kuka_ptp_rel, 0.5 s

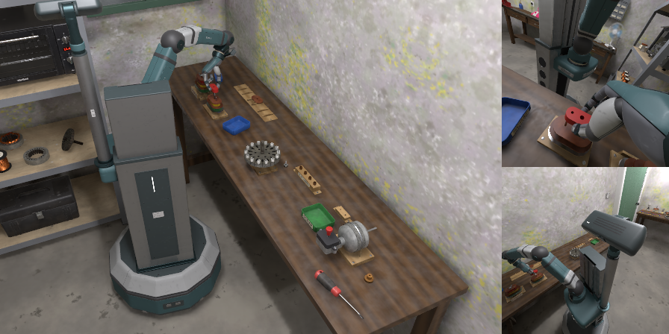R joints 52 33 79 109 -145, 290 -351 935, -37 -8 -93, -19 98 -1, 14, tips 16 26 124, 16 65 125, 7 45 64. Torso joints 478. Base. Camera -1671 -6 2035, 75 -20 -63, -26 -97 0

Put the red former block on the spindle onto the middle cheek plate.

PTP_REL {A1 0.76, A2 -0.17, A3 1.36, A4 -1.20, A5 -0.39}
GRIP(0.0)
